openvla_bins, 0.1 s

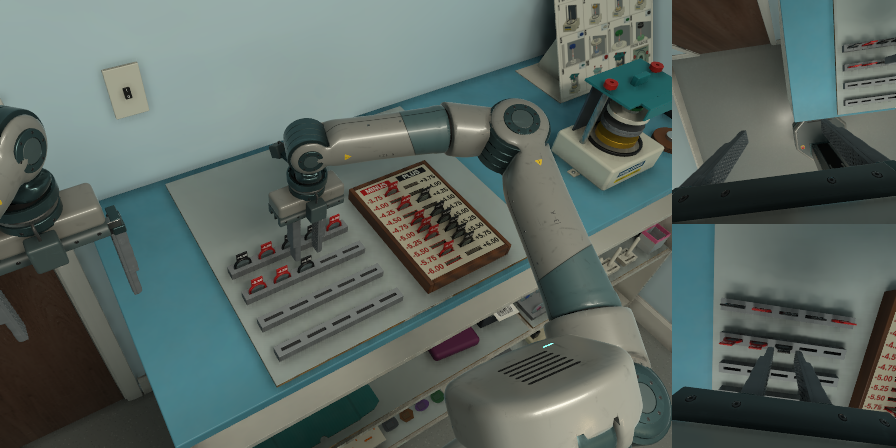R -58 48 1068, -5 67 74, 86 -35 37, 36. L -322 101 683, -5 67 74, 85 -36 38, 128. Base. Camera 917, 5 -67 -74

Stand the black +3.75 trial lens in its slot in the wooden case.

127 133 133 128 128 128 72 128 128 128 128 128 128 255 128 128 128
